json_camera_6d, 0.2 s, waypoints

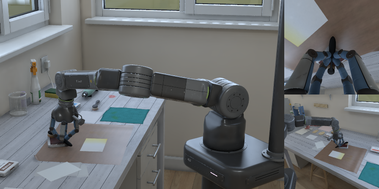R -310 168 1861, -14 89 44, -99 -10 -11, 8, tips 0 -13 143, 15 4 143, 4 11 143, -10 -3 143. Camera 748, 0 -96 -30
{"arm": {"position": [-0.310, 0.168, 1.861], "rotation": [0.048, 0.450, -0.892, -0.989, -0.102, -0.105], "gripper": 0.008, "thumb": [0.000, -0.013, 0.143], "index": [0.015, 0.004, 0.143], "middle": [0.004, 0.011, 0.143], "ring": [-0.010, -0.003, 0.143]}}

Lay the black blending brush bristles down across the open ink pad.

{"arm": {"position": [-0.310, 0.168, 1.860], "rotation": [0.048, 0.449, -0.892, -0.989, -0.101, -0.105], "gripper": 0.005, "thumb": [0.000, -0.013, 0.143], "index": [0.015, 0.004, 0.143], "middle": [0.004, 0.011, 0.143], "ring": [-0.010, -0.003, 0.143]}}
